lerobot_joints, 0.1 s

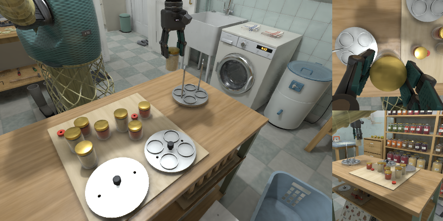R joints 116 25 71 89 108 85 -87, 804 -30 280, 8 -6 -100, -55 -84 0, 54. Torso joints 630. Base. Camera 1171 -624 565, -41 64 -65, 82 57 3
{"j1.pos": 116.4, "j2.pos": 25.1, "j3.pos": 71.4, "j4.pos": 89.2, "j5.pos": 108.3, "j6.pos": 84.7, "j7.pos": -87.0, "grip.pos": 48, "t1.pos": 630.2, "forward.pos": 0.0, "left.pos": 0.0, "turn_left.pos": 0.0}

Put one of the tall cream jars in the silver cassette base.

{"j1.pos": 116.4, "j2.pos": 19.6, "j3.pos": 72.7, "j4.pos": 85.2, "j5.pos": 109.2, "j6.pos": 85.2, "j7.pos": -87.5, "grip.pos": 41, "t1.pos": 630.2, "forward.pos": 0.1, "left.pos": 0.0, "turn_left.pos": 0.0}
